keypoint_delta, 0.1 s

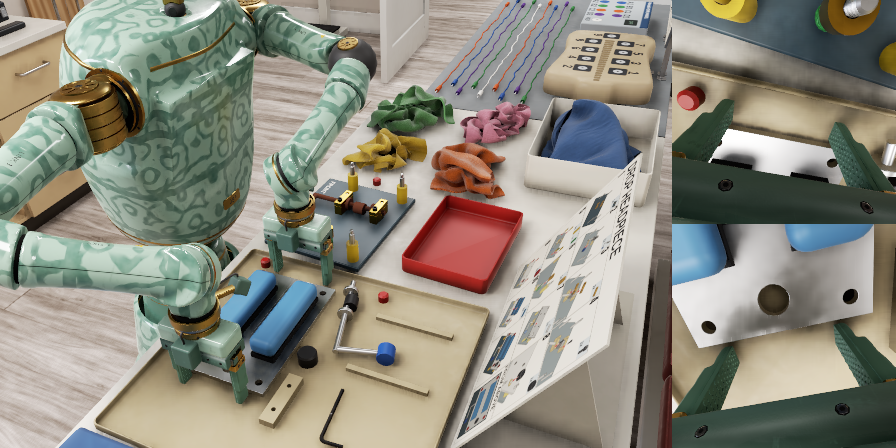R -225 719 633, 0 100 -1, 91 0 -42, 90. L -102 717 887, 0 100 2, 90 1 -43, 90. Base. Camera 737, -3 57 82, 100 6 0

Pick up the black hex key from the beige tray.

R500492500537500482464500516 L500492500464500518536501483 B500500500
